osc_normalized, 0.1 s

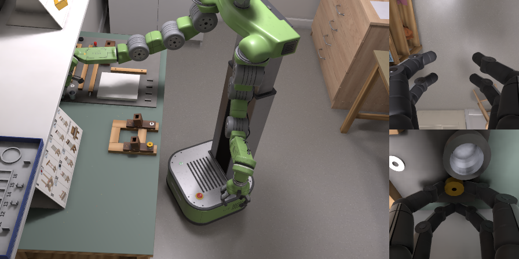R 737 -391 29, 30 -15 -94, 45 89 0, 20, tips 18 -18 146, 18 19 146, -18 7 146, -18 -4 146. L 241 502 39, -1 0 -100, -88 47 1, 50, tips 18 33 146, 18 -33 147, -18 -33 147, -18 33 147. Base. Camera 945 1208 1579, -36 -55 -76, -89 44 10

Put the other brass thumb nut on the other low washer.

[-0.002, 0.003, 0.085, 0.000, 0.000, 0.000, 0.91, 0.000, -0.009, 0.003, 0.000, 0.016, 0.006, 0.000, 0.016, 0.009, 0.000, -0.016, 0.009, 0.000, 0.000, 0.000, 0.000, 0.000, 0.000, 0.20, 0.000, 0.000, 0.000, 0.000, 0.000, 0.000, 0.000, 0.000, 0.000, 0.000, 0.000, 0.000, 0.000, 0.000, 0.000]
